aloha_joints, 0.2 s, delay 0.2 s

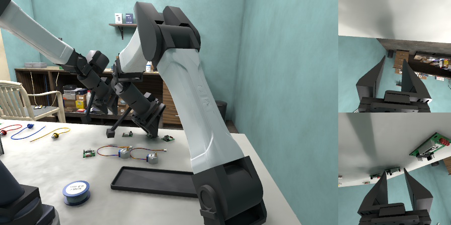R joints 42 41 77 53 132 78, 461 -54 814, 53 -43 -73, 64 77 2, 46. L joints 19 24 102 8 93 6, 538 136 848, 69 -19 -70, 22 97 -4, 46. Camera -183 -252 1092, 94 19 -29, 21 -98 2
[0.338, 0.419, 1.781, 0.144, 1.623, 0.107, 0.61, 0.724, 0.713, 1.350, 0.924, 2.305, 1.369, 0.61]

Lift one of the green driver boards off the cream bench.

[0.338, 0.419, 1.781, 0.144, 1.623, 0.107, 0.61, 0.704, 0.700, 1.283, 1.018, 2.269, 1.249, 0.61]
